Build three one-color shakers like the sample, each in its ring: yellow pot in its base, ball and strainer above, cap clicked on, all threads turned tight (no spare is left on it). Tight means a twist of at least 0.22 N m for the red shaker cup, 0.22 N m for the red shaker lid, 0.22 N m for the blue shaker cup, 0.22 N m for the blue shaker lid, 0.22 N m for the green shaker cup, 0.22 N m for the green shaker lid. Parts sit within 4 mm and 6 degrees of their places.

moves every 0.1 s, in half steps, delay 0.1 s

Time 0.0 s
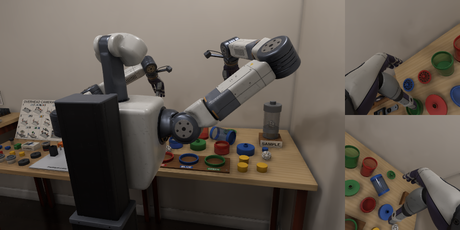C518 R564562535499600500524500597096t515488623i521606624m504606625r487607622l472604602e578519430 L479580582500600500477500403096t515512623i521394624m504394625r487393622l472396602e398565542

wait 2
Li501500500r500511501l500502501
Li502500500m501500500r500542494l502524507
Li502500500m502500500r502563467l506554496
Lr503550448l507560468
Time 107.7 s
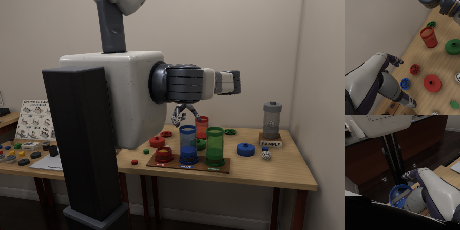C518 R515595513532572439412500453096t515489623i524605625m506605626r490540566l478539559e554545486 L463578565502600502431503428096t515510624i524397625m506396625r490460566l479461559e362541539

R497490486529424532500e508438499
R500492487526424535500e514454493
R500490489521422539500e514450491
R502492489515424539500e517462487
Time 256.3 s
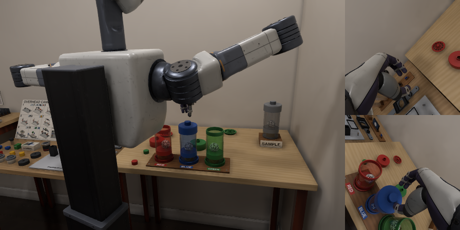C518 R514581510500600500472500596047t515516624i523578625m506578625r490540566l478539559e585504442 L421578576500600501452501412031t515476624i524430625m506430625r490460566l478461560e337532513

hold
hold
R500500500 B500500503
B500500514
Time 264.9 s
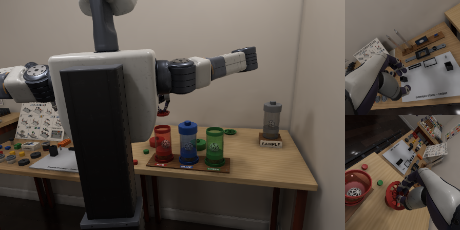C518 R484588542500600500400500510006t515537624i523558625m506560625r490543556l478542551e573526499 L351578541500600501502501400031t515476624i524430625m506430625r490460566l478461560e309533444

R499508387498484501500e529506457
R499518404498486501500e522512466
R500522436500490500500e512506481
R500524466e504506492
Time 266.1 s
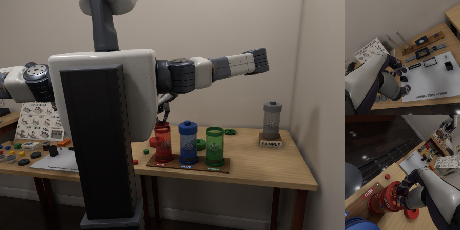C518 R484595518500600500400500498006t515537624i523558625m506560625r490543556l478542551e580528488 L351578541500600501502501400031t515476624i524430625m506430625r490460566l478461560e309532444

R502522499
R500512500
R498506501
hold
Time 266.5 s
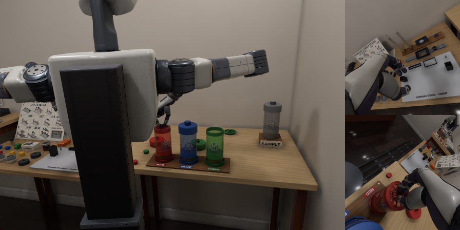C518 R484598518500600500400500498006t515537624i523558625m506560625r490543556l478542551e580530489 L351578541500600501502501400031t515476624i524430625m506430625r490460566l478461560e309532444

R500502500t500515495i499493498
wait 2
R500500500t500508498i499497499m500496499
Rt500500499i499500500m500499500
Rt500498500i500502500m500502500
Rt500496500i500504500m500504500
Rt500489500i500511500m500511500r500499502l500499501
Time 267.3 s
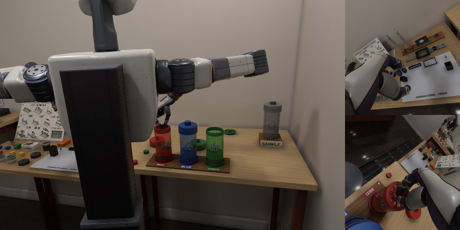C518 R484598518500600500400500498009t515535624i523559625m506560625r490543556l478542551e580530489 L351578541500600501502501400031t515476624i524430625m506430625r490460566l478461560e309532444

R500498500t500485500i500514500m500513500r500496504l501498505
R500490500t500485500i500508500m500507500r500499505l500499503
R503480503500502500500t500493500m501501500r500499503l501498505
R516472513500512500500t499500500r500501504l501499504
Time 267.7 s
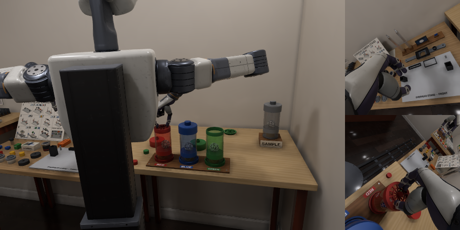C518 R484598518500600500400500498036t515521624i523572625m506573625r490541560l478541555e580529489 L351578541500600501502501400031t515476624i524430625m506430625r490460566l478461560e309532444

R532474524500524500500t500503500
R557490545500542500500r500500503
R578510561500558500500r500500502l500500501
R593524572500570500500
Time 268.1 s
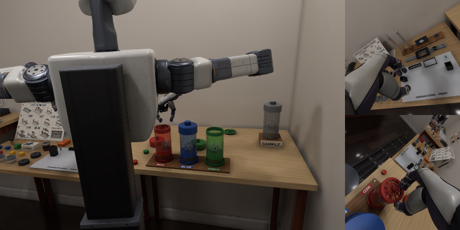C518 R490593523500600500401500514035t515522624i523571625m507571625r490541564l479539558e584529482 L351578541500600501502501400031t515476624i524430625m506430625r490460566l478461560e309532444

R596528576500574500500r500499501e519504446
R597530577500574500500r500499501
R595530578502572499500
R597532577501574497500
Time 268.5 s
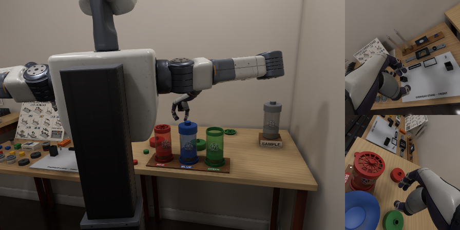C518 R509598537499600499420500560034t515522624i523571625m507571625r490540565l478539559e588530471 L351577541500600501502501400031t515476624i524430625m506430625r490460566l478461560e309532444

R597532579501576497500
R597530579502576499500
R595530578502574499500
R595530578502572499500
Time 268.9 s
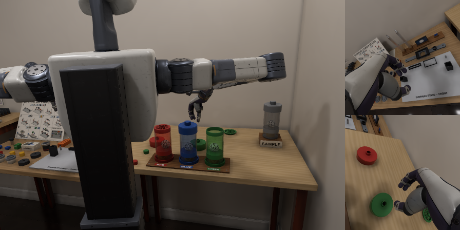C518 R529605553500600500461500592034t515522624i523571625m507571625r490540566l478539559e589532470 L351578541500600501502501400031t515476624i524430625m506430625r490460566l478461560e309532444

R595530580499574498500e486502543
R597530579499574498500e480502554
R595530580501574497500
R595530580501574497500
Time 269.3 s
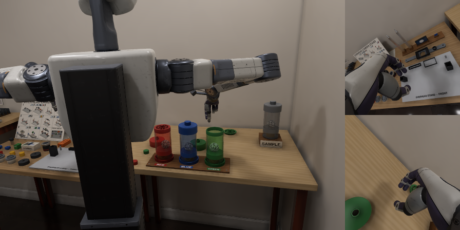C518 R549611568499600499511501599034t515522624i523571625m507571625r490540566l478539559e586533477 L351578541500600501502501400031t515476624i524430625m506430625r490460566l478461560e309532444

R594530581502574499500
R595530580502576499500
R592532577501574497500
R581534570499564498500e434526586
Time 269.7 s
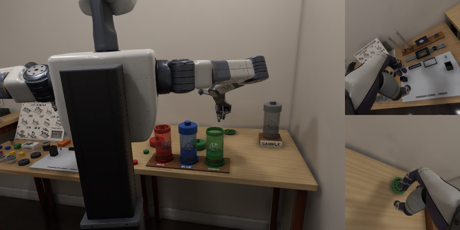C518 R568617584499600500558501581034t515522624i523571625m507571625r490540566l478539559e579536491 L351578541500600501502501400031t515476624i524430625m506430625r490460566l478461560e309532444

R564536558499552498500
R540532539499534498500
R518526519499518498500
R505512507502506499500
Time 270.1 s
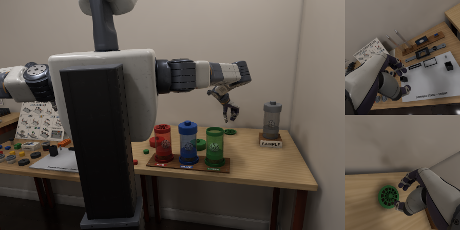C518 R582624595500600500584501554034t515522624i523571625m507571625r490540566l478539559e567542505 L351578542500600501502501400031t515476624i524430625m506430625r490460566l478461560e309532444

R500504500502502499500
hold
hold
hold
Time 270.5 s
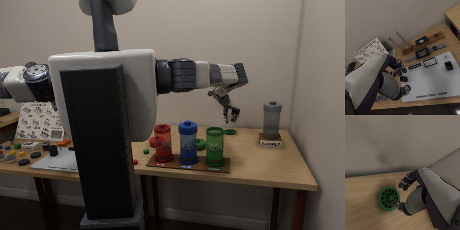C518 R583625596500600500586500552034t515522624i523571625m507571625r490540566l478539559e565544506 L351578541500600501502501400031t515476624i524430625m506430625r490460566l478461560e309532444

R499514503 Le500512500
R500530500
R500550500
R500558500
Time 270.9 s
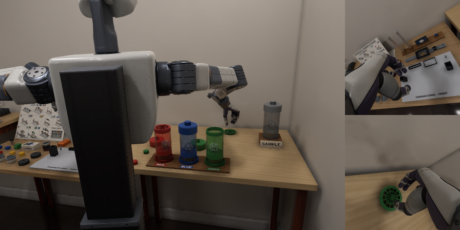C518 R583629596500600500586500552034t515522624i523571625m507571625r490540566l478539559e565546507 L351578541500600501502501400031t515476624i524430625m506430625r490460566l478461560e309534444

R498556501
R500538500
R500518500
hold
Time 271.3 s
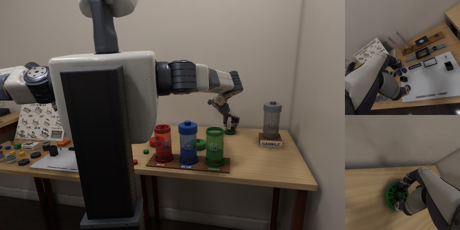C518 R583639596500600500586500552034t515522624i523571625m507571625r490540566l478539559e561552508 L351578541500600501502501400031t515476624i524430625m506430625r490460566l478461560e309534444

R500500500
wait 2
Rt500505500i501496500m500495500
hold
Ri500496500m500495500
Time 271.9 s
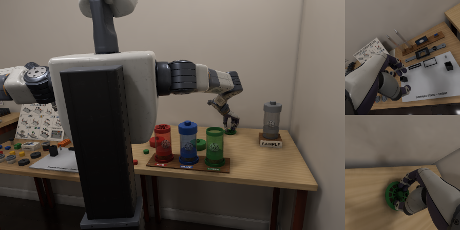C518 R583639596500600500586500552029t515524624i524569625m507569625r490540566l478539559e561553508 L351578541500600501502501400031t515476624i524430625m506430625r490460566l478461560e309534444

Rt500504500i500496500m500495500
Rt500504500i500496500m500495500
Rt500504500i500496500m500495500
Rt500504500i500496500m500495500
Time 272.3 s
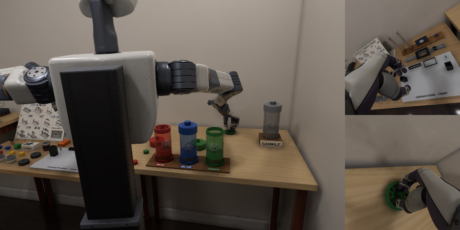C518 R583639596500600500586500552019t515529624i524564625m507562625r490540566l478539559e561553508 L351578541500600501502501400031t515476624i524430625m506430625r490460566l478461560e309534444

Rt500504500i500496500m500495500
Rt500504500i500495500m500495500
Rt500499500i500495500m500499500
Ri500495500
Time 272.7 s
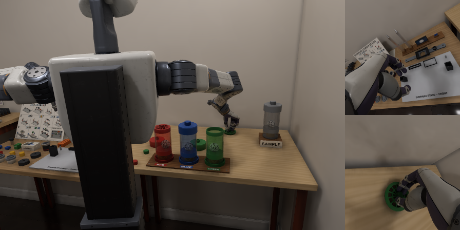C518 R583639596500600500586500552011t515533625i524559625m507558626r490540566l478539559e561553508 L351578541500600501502501400031t515476624i524430625m506430625r490460566l478461560e309534444

Ri500495500
Ri500495500
Rt500505499i499499499m499498499
Rt501510497i499498498m499496498r500500498l500500499
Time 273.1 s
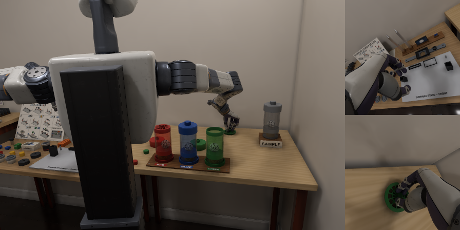C518 R583639596500600500586500552010t515530625i524554626m507558625r490540566l478539559e561553508 L351578541500600501502501400031t515476624i524430625m506430625r490460566l478461560e309534444

Rr500500497l501500497
R500494500t501510497i499496498m500496498r500500497
R499482498t501510497i499495498m500495498r500500497l501501497
R497458491500496500500t501510497i498494498m500494497r500500497
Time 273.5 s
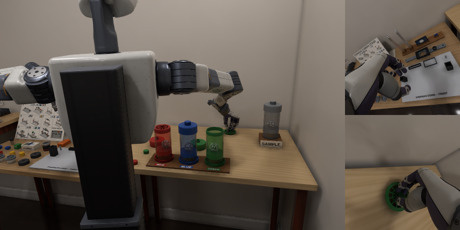C518 R583639596500600500586500552008t515533624i524555625m506557625r490540563l479539556e561553508 L351578541500600501502501400031t515476624i524430625m506430625r490460566l478461560e309534444

R489434476500490500500m500494498r500500497l500500498e550448467
R483414459500484500500r500500497l500500498e567434444
R476404441500476500500t501512497l500500498e575436426
R471398427498472501500t501513496i499494498m499493497r500501498l500501498e575442408
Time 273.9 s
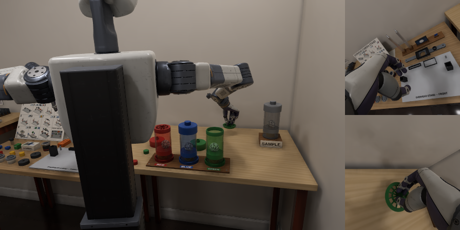C518 R581625590501600500581499559007t515533624i523555625m506557625r490540559l479540554e570544502 L351578541500600501502501400031t515476624i524430625m506430625r490460566l478461560e309533444

R469398422498470501500t501515495i499493497r500501498l500501498e567450403
R467396423499468503500t501516495m500492496
R467398423499468503500m500492496r500501499l500501499
R467406421498466501500t501515495
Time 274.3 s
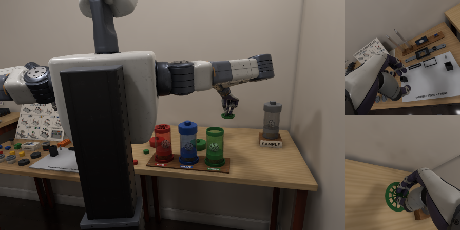C518 R574604575500600500567500574006t515534624i524554625m506556625r490541557l478541551e583533483 L351578541500600501502501400031t515476624i524430625m506430625r490460566l478461560e309534444

R464418413498458501500
R460442404498448501500r499501499
R456468393498436501500
R453488383498426501500
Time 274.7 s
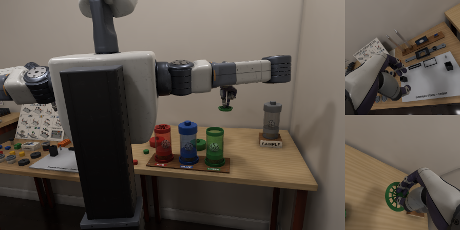C518 R567589557500600500541500591006t515534624i524554625m506556625r490542556l478542551e590532461 L351578541500600501502501400031t515476624i524430625m506430625r490460566l478461560e309534444

R449496380500422500500
R448500376501418502500e490526367
R448502376499418503500e482524377
R449502380499418503500e476522389
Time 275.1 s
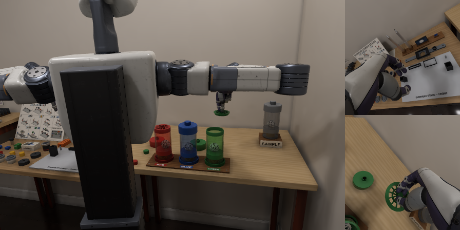C518 R556588532501600500488500599006t515534624i524554625m506556625r490542556l478542551e591536435 L351578541500600501502501400031t515476624i524430625m506430625r490460566l478461560e309534444

R449502380498420501500e472516406
R454506391498426501500e473516420
R462516408498438501500e476510441
R475522437499456503500e483510459
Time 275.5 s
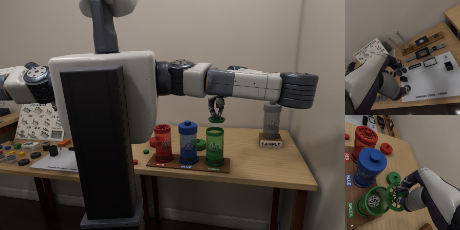C518 R547589509501600500440500580006t515534624i524554625m506556625r490542556l478542551e586540415 L351578541500600501502501400031t515476624i524430625m506430625r490460566l478461560e309534444

R488526466499476503500e491502482
R496520489498490501500
Rt500510497i499496499m500494497r500501500
hold
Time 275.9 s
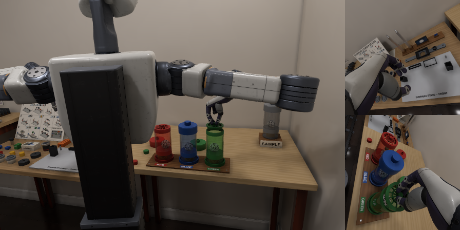C518 R544593503500600500428500569006t515534624i524554625m506556625r490542556l478542551e584541410 L351578541500600501502501400031t515476624i524430625m506430625r490460566l478461560e309534444

R500500500
hold
R500502500
R500506500
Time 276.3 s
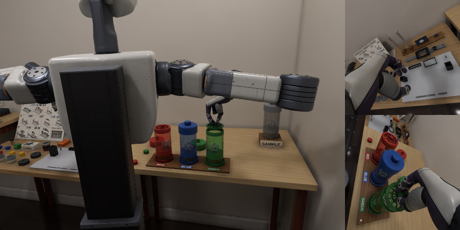C518 R544593503500600500428500569007t515534624i524554625m506557625r490543556l478542551e584541410 L351578541500600501502501400031t515476624i524430625m506430625r490460566l478461560e309534444

R500510500
R500518500
R500524500
R499520498
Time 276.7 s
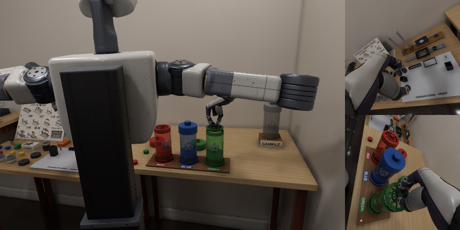C518 R544596503500600500428500569007t515534624i524554625m506557625r490543556l478542551e584541410 L351578541500600501502501400031t515476624i524430625m506430625r490460566l478461560e309534444

R500514500
hold
hold
Rt500512496m500493496
Rt500510497m500493497
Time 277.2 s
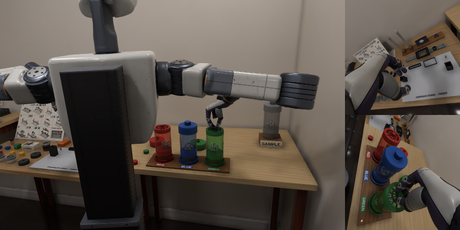C518 R544598503500600500428500569007t515534624i524554625m507557625r490543556l478542551e584540410 L351578541500600501502501400031t515476624i524430625m506430625r490460566l478461560e309534444

Rt500512496
Rt500506498i499498499m499496498
R500500500t500501500i499500500m499500500
Rt500498500i500502500m500502500
Rt500496500i500504500m500504500
Rt500490500i501513500m501512500r500499502l500499501
Rt500488500i500515500m500512500r500498504l500500503
R500496500t500491500i500511500m500508500r500499503l500499503
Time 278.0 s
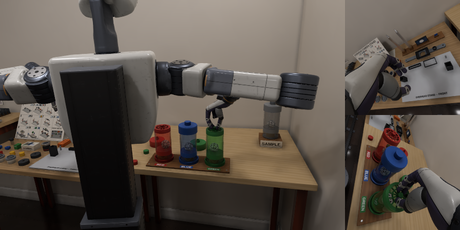C518 R544598503500600500428500569018t515529624i524560625m506562625r490543557l478542551e584540410 L351578541500600501502501400031t515476624i524430625m506430625r490460566l478461560e309534444

R500490500t500497500r500499506l501498506
R500480500t500502500
R500470500r500499505l500500503
R500466500r500500502l500500502e498508494
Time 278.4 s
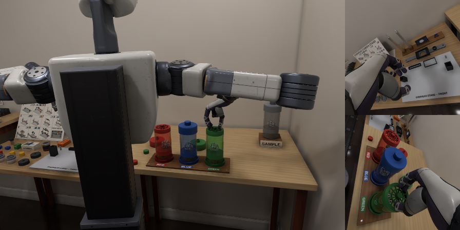C518 R544596503500600500428500569035t515521624i524571625m506570625r490541563l478539557e584540410 L351578541500600501502501400031t515476624i524430625m506430625r490460566l478461560e309534444

R500472500r500500502
R500482500
R500492500
hold
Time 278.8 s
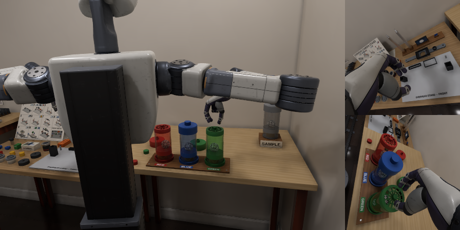C518 R544591503500600500428500569033t515523624i524571625m506570625r490540566l478539559e584541410 L351578541500600501502501400031t515476624i524430625m506430625r490460566l478461560e309534444

hold
B500500499
B501502492
B502506479
B502511465
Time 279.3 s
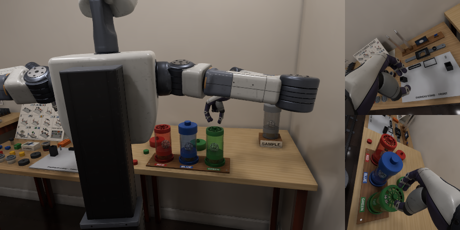C518 R544590502500600500428500570033t515523624i524571625m506570625r490540566l478539559e583541409 L352578542500600501501501400031t515476624i524430625m506430625r490460566l478461560e309534446

B503515452
B504518441
B503520434
B503522429
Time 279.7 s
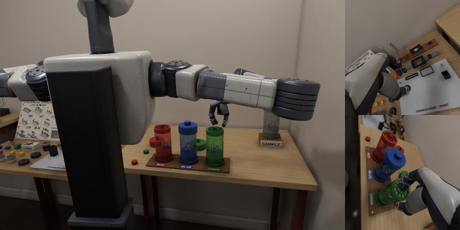C518 R548590490500600500439500579033t515523624i524571625m506570625r490540566l478539559e573541392 L362578556500600501487501401031t515476624i524430625m506430625r490460566l478461560e307534467

B502523428
B500522430
B499520435
B498517444
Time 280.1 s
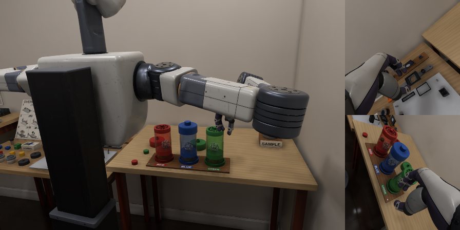C518 R549591469500600500458500591033t515523624i524571625m506570625r490540566l478539559e553541367 L383578574500600501466501406031t515476624i524430625m506430625r490460566l478461560e309534498

B498514454
B498510467
B498505481
hold
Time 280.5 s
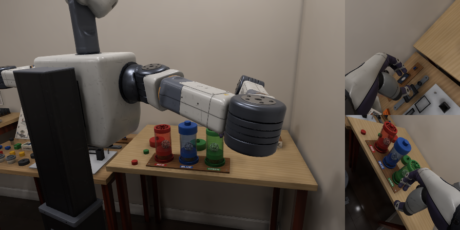C518 R547590453500600500471500596033t515523624i524571625m506570625r490540566l478539559e536541352 L398578581500600501453501412031t515476624i524430625m506430625r490460566l478461560e314534517

hold
hold
hold
hold
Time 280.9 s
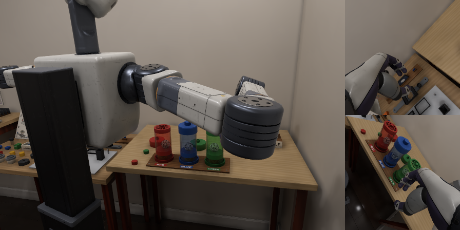C518 R547591452500600500472500596033t515523624i524571625m506570625r490540566l478539559e535541351 L399578581500600501452501412031t515476624i524430625m506430625r490460566l478461560e315534518

hold
hold
hold
R497496516500496500500t500496500i500504500m500505500
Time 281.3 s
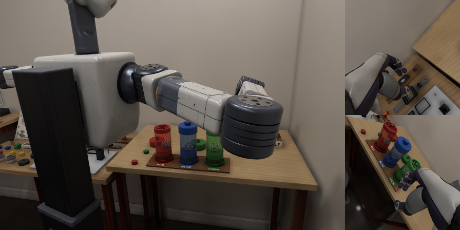C518 R547590452500600500472500596033t515523624i524571625m506570625r490540566l478539559e535541351 L399578581501600501452501412031t515476624i524430625m506430625r490460566l478461560e314534518

R494490536500492500500t500484500i500516500m500517500
R487482569500486500500t500473500i500527500m500525500
R484476595500482500500t500474500i500527500m500529500
R481472616500478500500t500482499m500520500
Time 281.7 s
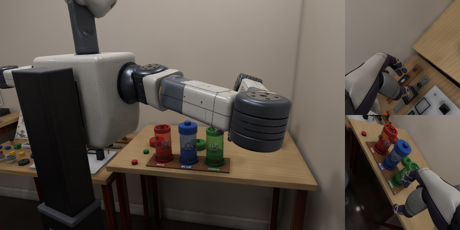C518 R545589458500600500467500594064t515508625i524587626m506586625r490540566l478539559e542540357 L399577581500600501452501412031t515476624i524430625m506430625r490460566l478461560e314534518

R479472623500476500500t500490498i499506499
R477476623500476500500i500503499
R475482624502476499500
R474488627502474499500i500503499
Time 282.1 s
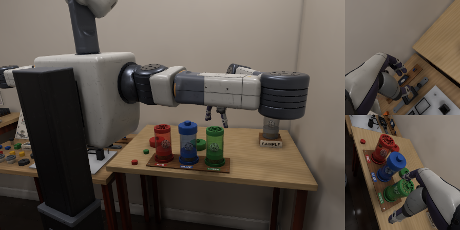C518 R542583482500600499453501588096t515489623i524603625m506606625r490540566l478539559e562534381 L399578582500600501452501412031t515476624i524430625m506430625r490460566l478461560e315534518

R476498626502474499500e539470647
R478510621500476500500e525474642
R478526615502476499500e512486636
R480552603502476499500
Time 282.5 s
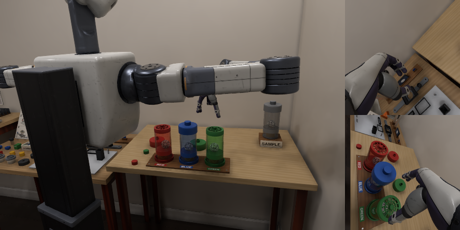C518 R537583508500600499438501578096t515488623i524606624m506606625r490540566l478539559e571528411 L399578581500600501452501412031t515476624i524430625m506430625r490460566l478461560e314533518

R481572594502476499500
R483588587500476500500
R484594585501476502500
R486596584503474501500e469556607
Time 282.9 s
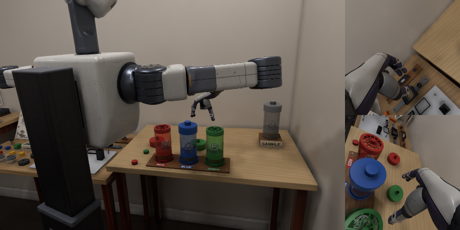C518 R533596528500600499425501566096t515488623i524606624m506606625r490540566l478539559e570532436 L399578581500600501452501412031t515476624i524430625m506430625r490460566l478461560e314534518

R485596582502476499500e461556602
R486590573502478499500e455556593
R490582559502482499500
R493560539
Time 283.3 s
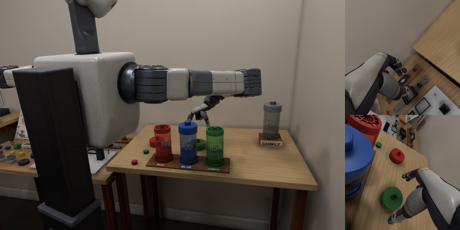C518 R530615544499600499415500553096t515488623i524606624m506606625r490540566l478539559e562544457 L399578581500600501452501412031t515476624i524430625m506430625r490460566l478461560e314534518

R498538518501496497500
R500518504
hold
hold
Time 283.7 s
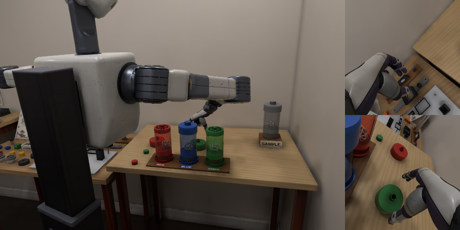C518 R529624549500600500412500548096t515488623i524606624m506606625r490540566l478539559e557550464 L399578581500600501452501412031t515476624i524430625m506430625r490460566l478461560e314534518

hold
R502512499
R502528499
R500550500
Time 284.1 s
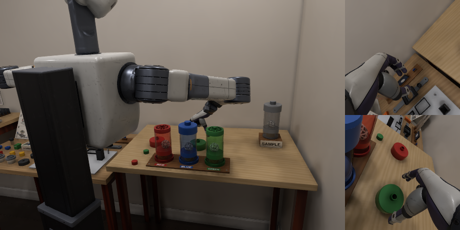C518 R529626549501600500413500548096t515488623i524606624m506606625r490540566l478539559e557550464 L399578581500600501452501412031t515476624i524430625m506430625r490460566l478461560e314534518

R501560502
R500556500e484528510
R500538500e488518509
R500518500e494510507
